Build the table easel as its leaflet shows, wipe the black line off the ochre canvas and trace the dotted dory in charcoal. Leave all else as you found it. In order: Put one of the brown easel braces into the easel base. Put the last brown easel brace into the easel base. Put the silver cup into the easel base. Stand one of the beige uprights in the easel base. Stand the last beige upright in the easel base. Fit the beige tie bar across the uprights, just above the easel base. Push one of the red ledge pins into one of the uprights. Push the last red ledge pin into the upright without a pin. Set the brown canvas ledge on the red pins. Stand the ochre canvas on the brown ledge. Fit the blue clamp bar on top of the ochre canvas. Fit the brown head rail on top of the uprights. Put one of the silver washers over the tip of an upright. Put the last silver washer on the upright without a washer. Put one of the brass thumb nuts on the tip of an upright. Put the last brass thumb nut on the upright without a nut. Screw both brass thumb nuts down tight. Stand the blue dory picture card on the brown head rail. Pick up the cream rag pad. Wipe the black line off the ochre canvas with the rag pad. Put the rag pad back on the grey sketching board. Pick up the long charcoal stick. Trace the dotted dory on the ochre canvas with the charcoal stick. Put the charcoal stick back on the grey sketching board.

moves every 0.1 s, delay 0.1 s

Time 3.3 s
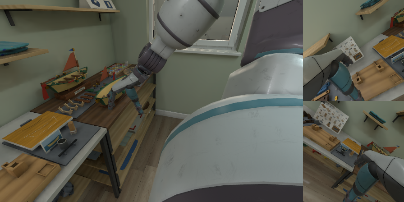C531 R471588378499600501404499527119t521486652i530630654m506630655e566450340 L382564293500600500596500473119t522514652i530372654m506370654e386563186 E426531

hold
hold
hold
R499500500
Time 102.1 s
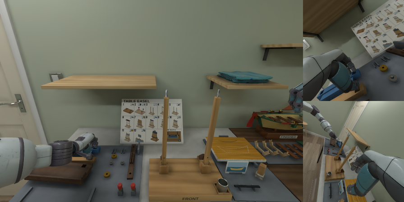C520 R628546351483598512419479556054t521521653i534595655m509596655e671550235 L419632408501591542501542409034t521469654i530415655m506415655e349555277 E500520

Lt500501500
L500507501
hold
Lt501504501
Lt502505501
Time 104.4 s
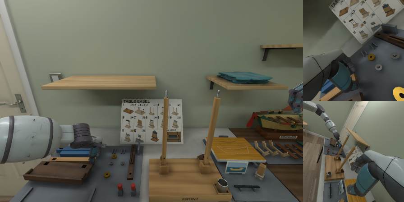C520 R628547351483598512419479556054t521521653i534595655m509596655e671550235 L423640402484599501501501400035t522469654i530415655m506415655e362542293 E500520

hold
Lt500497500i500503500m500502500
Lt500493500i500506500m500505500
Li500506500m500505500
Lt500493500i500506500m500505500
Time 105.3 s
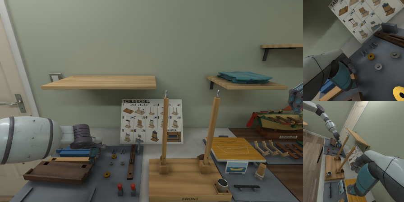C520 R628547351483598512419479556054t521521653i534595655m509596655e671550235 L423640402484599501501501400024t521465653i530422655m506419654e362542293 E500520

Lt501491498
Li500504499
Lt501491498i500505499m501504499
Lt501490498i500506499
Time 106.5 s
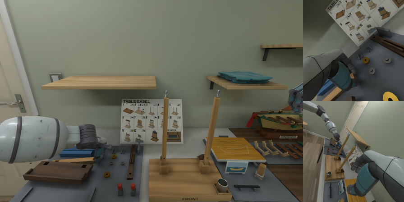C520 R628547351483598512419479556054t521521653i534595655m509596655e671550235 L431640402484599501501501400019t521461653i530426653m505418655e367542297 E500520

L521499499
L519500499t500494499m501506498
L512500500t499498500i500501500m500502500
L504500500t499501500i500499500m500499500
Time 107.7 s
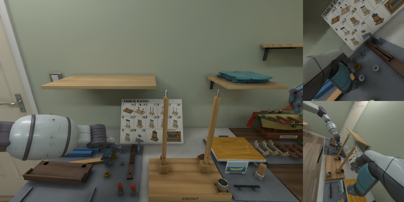C520 R628546351483598512419479556054t521521653i534595655m509596655e671550235 L440639401484599501501501400033t522468653i530417654m506413655e371542301 E500520

Li500498500
Lm500501500
Li500499500
hold
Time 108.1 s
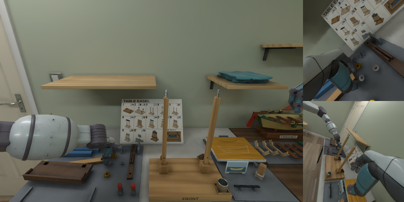C520 R628546351483598512419479556054t521521653i534595655m509596655e671550235 L440639401484599501501501400034t521469653i530415654m506414655e370542301 E500520

hold
L495500500500500499500
L487500500500500497500
L480500500500500494500e484500486
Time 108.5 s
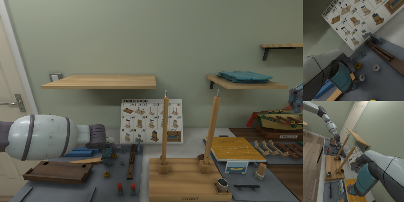C520 R628547351483598512420479556054t521521653i534595655m509596655e671550235 L438639401486599501501501400034t521469653i530415655m506414655e368542299 E500520

L477500500500500493500
L477500500500500493500
L478500500500501494500
L479500500500500494500
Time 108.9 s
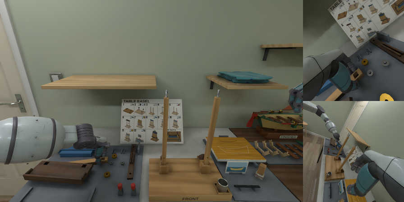C520 R628546351483598512419479556054t521521653i534595655m509596655e671550235 L429639402495600501501501400034t522469653i530415655m506414655e362543292 E500520

L480500500500500494500
L485501499500500496500
L493501500500500498500
hold
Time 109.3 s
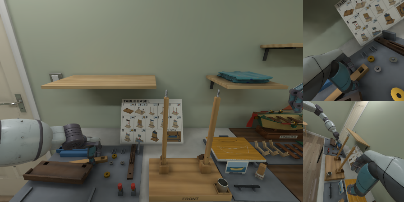C520 R628546351483598512419479556054t521521653i534595655m509596655e671550235 L424640401501600501501501400034t522469653i530415655m506414655e358545288 E500520

hold
hold
hold
Lm500501500
Lt500496500i500504500m500504500
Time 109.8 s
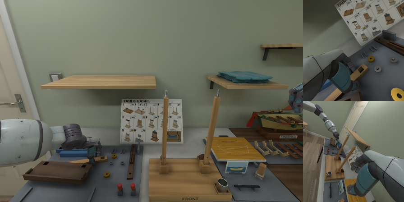C520 R628546351483598512419479556054t521521653i534595655m509596655e671550235 L424640402501600501501501400034t522469653i530415655m506414655e358545288 E500520

Lt500495500i500505500m500505500
Lm500506500
Lt500501500i500499500m500506500
Lm500506500
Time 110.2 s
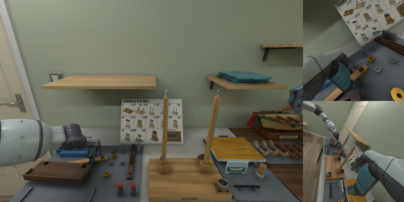C520 R628546351483598512419479556054t521521653i534595655m509596655e671550235 L424640402501600501501501400028t522467653i530417655m506420655e358545288 E500520

Lm500506500
Lt500499500i500501500m500501500
Lt501484497i500510498m500503498
Lt503471491i500518495m500507496
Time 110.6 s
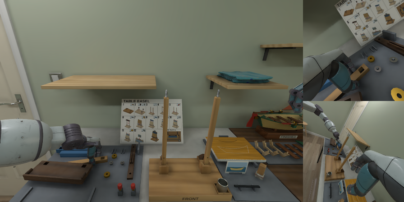C520 R628546351483598512419479556054t521521653i534595655m509596655e671550235 L424639402501600501501501400028t521468653i530417655m506424655e358545288 E500520

Lt503464487i499522492m500511494
Lt503467488
Lt503467488i499523492m501513495
Li500522493
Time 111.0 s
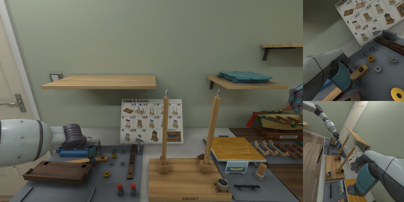C520 R628546351483598512419479556054t521521653i534595655m509596655e671550235 L424640401501600501501501400022t521464653i529419654m505424654e358545288 E500520

hold
hold
L500500500500502500500e501496501
L500499500500506500500
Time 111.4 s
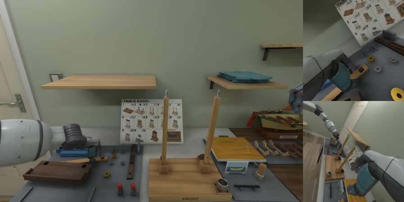C520 R628546351483598512419479556054t521521653i534595655m509596655e671550235 L424640401501600501500501400022t521464653i530420654m506424655e358544288 E500520

L500499500500509500500
L499499500500510500500
L499499500500509500500
L499499500500509500500
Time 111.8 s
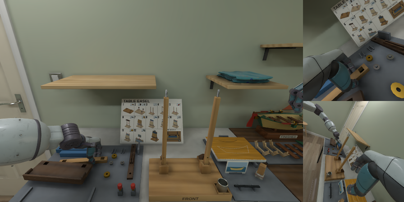C520 R628546351483598512419479556054t521521653i534595655m509596655e671550235 L424639401501600501488501401022t521464653i530420654m506424655e357543287 E500520

L500499500500507500500
L500500500
hold
hold
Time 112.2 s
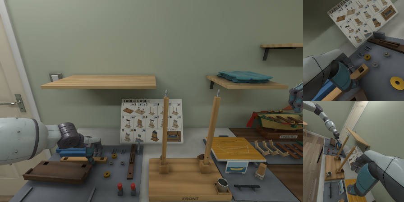C520 R628546351483598512419479556054t521521653i534595655m509596655e671550235 L424639401501600501481501402022t521464653i530420654m506424655e357543287 E500520

hold
L500489500
L500477500e497488495
L502469500e498484496
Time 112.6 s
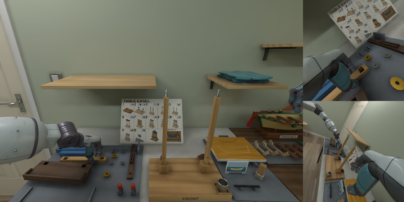C520 R628547351483598512419479556054t521521653i534595655m509596655e671550235 L424635401501600501481501402022t521464653i530420654m506424655e356541286 E500520

L505469498e498486496
L515469493e499487498
L526466490500500499500e500484497
L535465486e503485501
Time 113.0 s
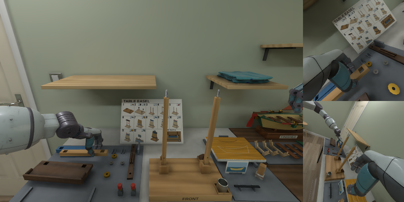C520 R628546351483598512419479556054t521521653i534595655m509596655e671550235 L429622399502600502481502402022t521464653i530420654m506424655e356535285 E500520

L540465483500500499500t505466488e504486502
L542464482501501499500e506482503
L542463483
L541464483500500499500
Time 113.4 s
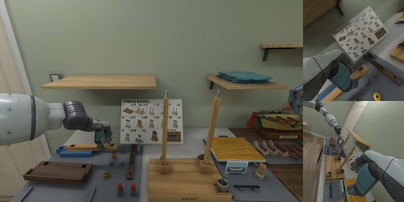C520 R628547351483598512419479556054t521521653i534595655m509596655e671550235 L446608392503600503480503402022t521464653i530420654m506424655e358529286 E500520

L541463483500500499500
L540463482e512479507
L540461482501500500500e514475507
L539460482e516476508
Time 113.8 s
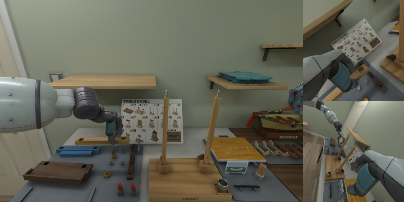C520 R628547351483598512419479556054t521521653i534595655m509596655e671550235 L463592385504600504480505402022t521464653i530420654m506424655e363521289 E500520

L538460482501500500500e517477508
L537459483501500500500e518474507
L536458483501500501500
L535457482501499502500
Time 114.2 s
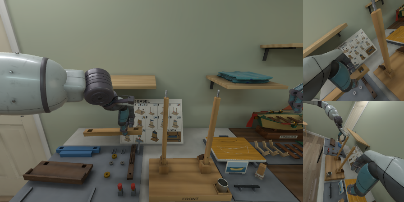C520 R628547351483598512419479556054t521521653i534595655m509596655e671550235 L478575378503600506481506402022t521464653i530420654m506424655e370511292 E500520

L535457481501499502500e523471506
L534456482502499502500e524469504
L533455482502500502500e524478507
L532455482502500502500e523485509
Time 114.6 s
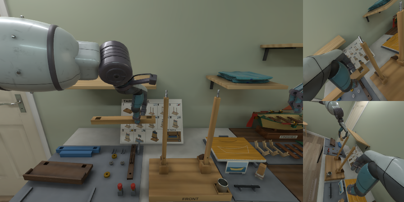C520 R628547351483598512419479556054t521521653i534595655m509596655e671550235 L491557370500600509482509402022t521464653i530420654m506424655e379500294 E500520

L531456482501499503500e524484509
L533456484501499503500t506466488m500513494e529487513
L536456487501499502500e533485513
L541461492500499502500e539483513
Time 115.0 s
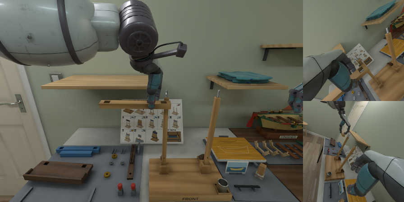C520 R628547351483598512419479556054t521521653i534595655m509596655e671550235 L505539364497599511483510402022t521464653i530420654m505424655e391494299 E500520

L545465498e544490518
L549472505499500501500e549495521
L550477512e551493518
L551485518498501500500e553493515
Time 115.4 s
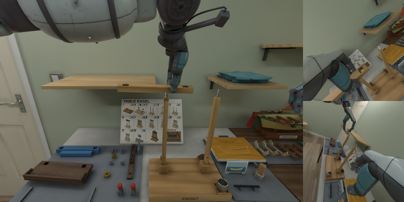C520 R628547351483598512419479556054t521521653i534595655m509596655e671550235 L524527365495599509483508402022t521465653i530420654m505424655e410490306 E500520

L551489522497501499500e553496514
L551493524497501499500e554500513
L550494525497501499500e554502511
L545499523498501499500e549505509
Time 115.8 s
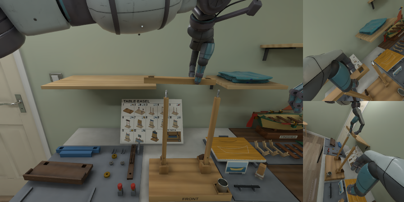C520 R628547351483598512419480556054t521521653i534595655m509596655e671550235 L545523374496600503482503402022t521465653i530420654m505424655e433489312 E500520

L537503520498501498500e540506507
L522512513
L508516506
L500512502
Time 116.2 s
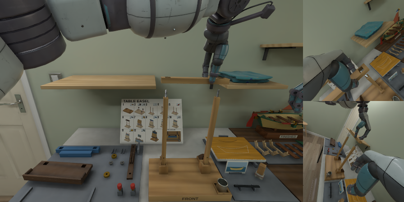C520 R628547351483598512419479556054t521521653i534595655m509596655e670550235 L556527380497600501481500402022t521465653i530420654m505424655e444492315 E500520

hold
hold
hold
hold
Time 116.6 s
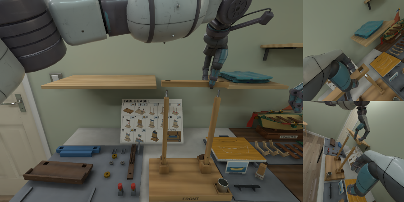C520 R628546351483598512419479556054t521521653i534595655m509596655e671550235 L556528380498600502481501402022t521465653i530420654m505424655e444493315 E500520

hold
L499500500
hold
hold
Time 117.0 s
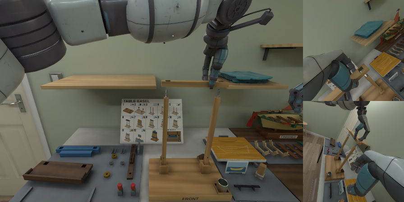C520 R628546351483598512419479556054t521521653i534595655m509596655e671550235 L556528380498600502481501402022t521465653i530420654m505424655e444493315 E500520

hold
L498503499500499500500
L496507498500499499500
L496512498
L498515500
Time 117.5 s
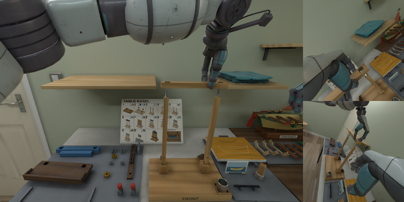C520 R628546351483598512420479556054t521521653i534595655m509596655e671550235 L555530379499600502482502402022t521465653i530420654m505424655e441494316 E500520

L500516500
L501516500
L501514500e498504502
L500512500e499502501
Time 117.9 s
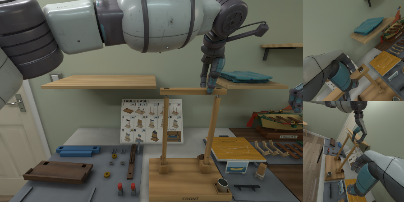C520 R628546351483598512419479556054t521521653i534595655m509596655e671550235 L555536379499600502482502402022t521465653i530420654m505424655e441497317 E500520

L499509500e499502501
L500509499e498503501
L500506500
hold
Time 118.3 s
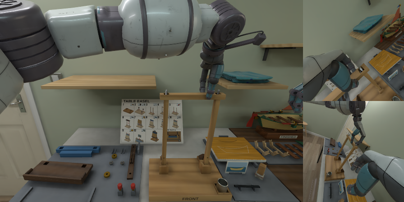C520 R628546351483598512419479556054t521521653i534595655m509596655e671550235 L555541379499600502482502402022t521464653i530420654m505424655e440498317 E500520

L500500500
hold
hold
L500512500
L500526500
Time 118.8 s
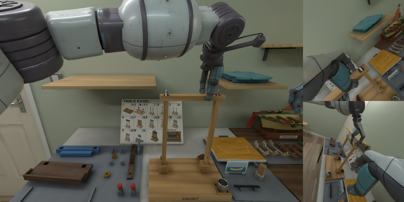C520 R628547351483598512419479556054t521521653i534595655m509596655e671550235 L555541379499600502482502402022t521464653i530420654m505424655e440499318 E500520

L500540501e497516507
L500546501e497517507
L500549500e497521508
L500550500e499524509
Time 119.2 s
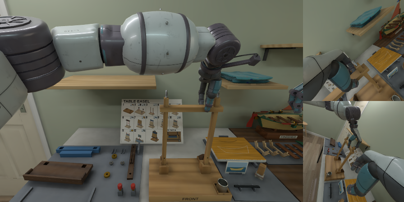C520 R628547351483598512419479556054t521521653i534595655m509596655e671550235 L555558379499600502482502402022t521465653i530420654m505424654e439507321 E500520

L500549500e499523508
L500550500t504466487e498522507
L500550500e500523507
L500550500e502524507
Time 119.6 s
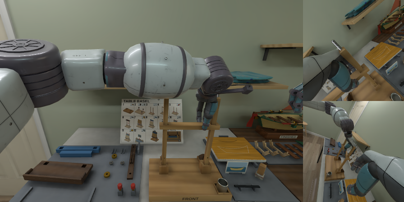C520 R628547351483598512419479556054t521521653i534595655m509596655e671550235 L555579380499600502482501402022t521464653i530420654m505424655e438516324 E500520

L500551500e503526507
L500550500e503524506
L500550500e504526506
L500548500e504526505
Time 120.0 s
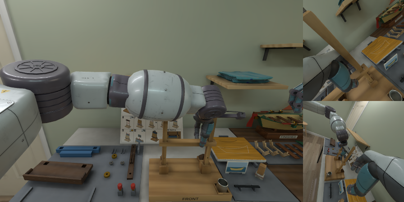C520 R628547351483598512419479556054t521521653i534595655m509596655e671550235 L555599380499600502482501402022t521464653i530420654m505424655e439527327 E500520

L500543499e503523504
L500534499e503519503
L501525499e503514502
L501518499e502509501
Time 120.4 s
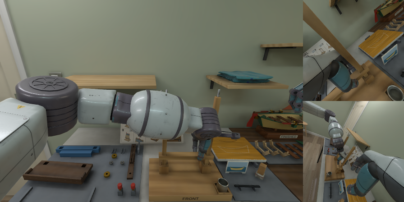C520 R628546351483598512419479556054t521521653i534595655m509596655e671550235 L555616380499600502482501402022t521464653i530419654m505424655e440535328 E500520

L500515499
L500513499
L500509499
hold
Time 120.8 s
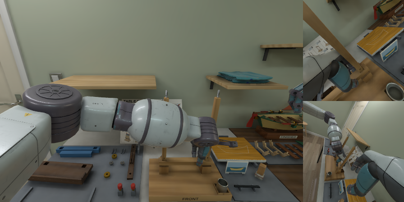C520 R628547351483598512419479556054t521521653i534595655m509596655e671550235 L555622380499600502482502402022t521464653i530419654m505424654e441538328 E500520

L501502499
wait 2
L500501499
L500500500500500500500t503475492i500517495m501510496
Lt501491498i500506499m500504499
Lt500501500i500499500m500499500
hold
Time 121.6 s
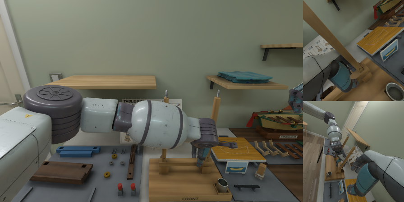C520 R628547351483598512419479556054t521521653i534595655m509596655e671550235 L555622380500600502482502402024t521465653i530418655m505423655e441538328 E500520

Li500499500m500499500
Lt500500499
Lt500502500i500498500m500497500
L500500500t500506500i500493499m500491499
Lt500509500i500489499m501487499
Lt500506500i500493500m501491500
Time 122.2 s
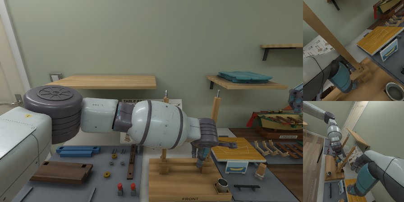C520 R628547351483598512419479556054t521521653i534595655m509596655e671550235 L555622380499600502482502402034t521470653i530413654m505417654e441538328 E500520

Li500498500m501496500
Lt501500500i500503500
Li500503500m500501500
hold
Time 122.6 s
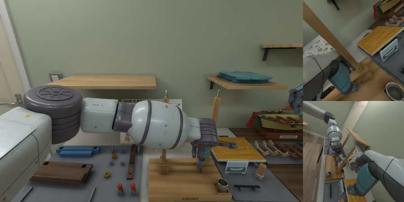C520 R628547351483598512419479556054t521521653i534595655m509596655e671550235 L555622380499600502482502402043t521474653i530410654m506410654e441538328 E500520

hold
L500490500
L500479500t500499500
L500474499e498483498
L500478499
